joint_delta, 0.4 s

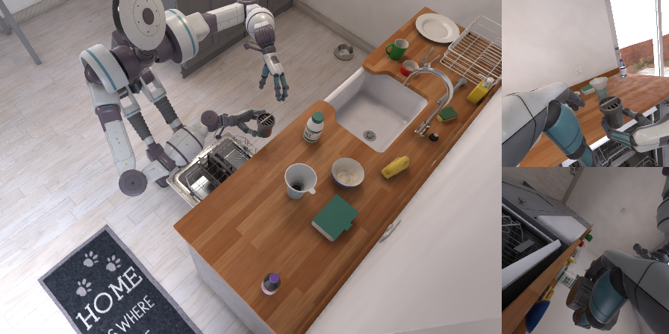R joints 90 23 -84 123 -20 -43 -15, 647 245 823, 96 27 6, -27 96 -2, 62, tips 22 15 153, 30 97 154, 6 98 154. L joints 0 75 50 137 77 -56 38, 565 360 920, 28 -32 -90, -94 8 -33, 119, tips 21 14 152, 30 -128 154, 6 -130 155. Torso joints 382. Base. Camera 1261 -491 2147, -33 36 -87, 67 74 5

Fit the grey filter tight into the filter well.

R583461417490536548411485t501518498i500488498m500494499 L515606492485529499459500t500500500i500498500m500500500 B500500500
